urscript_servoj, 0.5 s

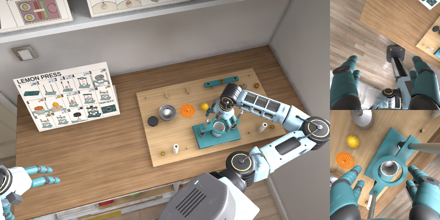R joints 72 117 -78 132 -87 82 12, 275 -437 1013, 0 0 -100, -100 -7 0, 98, tips 19 -57 131, 19 57 131, -19 58 132, -19 -57 132. L joints 160 35 -129 72 -42 115 -61, 411 261 1386, 0 0 -100, 0 -100 0, 112, tips 19 66 131, 19 -66 131, -19 -66 131, -19 66 131. Torso joints 753. Base. Camera 98 81 2047, 33 -32 -89, -69 -72 0
servoj([1.2643, 2.0361, -1.3693, 2.3046, -1.5132, 1.4283, 0.2056]) # right
rq_move(31) # right
set_thumb([0.019, -0.057, 0.131]) # right
set_index([0.019, 0.057, 0.131]) # right
set_middle([-0.019, 0.058, 0.132]) # right
set_ring([-0.019, -0.057, 0.132]) # right
servoj([2.7902, 0.6067, -2.2457, 1.2641, -0.7300, 2.0105, -1.0629]) # left
rq_move(0) # left
set_thumb([0.019, 0.066, 0.131]) # left
set_index([0.019, -0.066, 0.131]) # left
set_middle([-0.019, -0.066, 0.131]) # left
set_ring([-0.019, 0.066, 0.131]) # left
set_torso([0.753])
set_base([0.000, 0.000, 0.0000])

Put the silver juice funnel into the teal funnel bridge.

servoj([1.2340, 1.4472, -1.2240, 1.8514, -1.6017, 1.5991, 0.3553]) # right
rq_move(28) # right
set_thumb([0.019, -0.059, 0.131]) # right
set_index([0.019, 0.058, 0.131]) # right
set_middle([-0.019, 0.058, 0.131]) # right
set_ring([-0.019, -0.058, 0.131]) # right
servoj([2.7924, 0.6089, -2.2457, 1.2665, -0.7299, 2.0111, -1.0622]) # left
set_base([0.000, 0.000, -0.0001])
